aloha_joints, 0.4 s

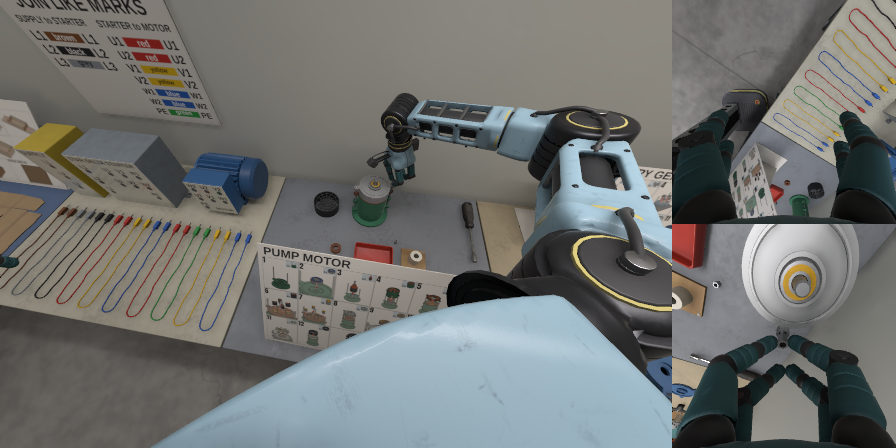R joints 79 65 -93 90 -107 84 -147, 483 -422 167, -2 -24 -97, 100 -9 0, 9, tips 18 -14 130, 19 12 131, -19 9 131, -19 -6 131. L joints 136 83 -123 113 -80 100 29, 399 383 354, 0 0 -100, 100 0 0, 112, tips 19 66 131, 19 -66 131, -19 -66 131, -19 66 131. Torso joints 848. Base. Head -26 57. Camera 116 -30 684, 49 -23 -84, -43 -90 0
[2.378, 1.440, -2.147, 1.967, -1.395, 1.743, 0.513, 1.00, 0.019, 0.066, 0.131, 0.019, -0.066, 0.131, -0.019, -0.066, 0.131, -0.019, 0.066, 0.131, 1.372, 1.136, -1.631, 1.573, -1.865, 1.459, -2.565, 0.08, 0.018, -0.014, 0.130, 0.019, 0.012, 0.131, -0.019, 0.009, 0.131, -0.019, -0.006, 0.131, 0.848, 0.000, 0.000, 0.000, -0.450, 1.000]

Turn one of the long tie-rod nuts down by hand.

[2.378, 1.440, -2.147, 1.967, -1.395, 1.743, 0.513, 1.00, 0.019, 0.066, 0.131, 0.019, -0.066, 0.131, -0.019, -0.066, 0.131, -0.019, 0.066, 0.131, 1.371, 1.137, -1.632, 1.573, -1.865, 1.457, -2.565, 0.13, 0.018, -0.016, 0.130, 0.019, 0.015, 0.131, -0.019, 0.015, 0.131, -0.019, -0.016, 0.131, 0.848, 0.000, 0.000, 0.000, -0.447, 1.000]
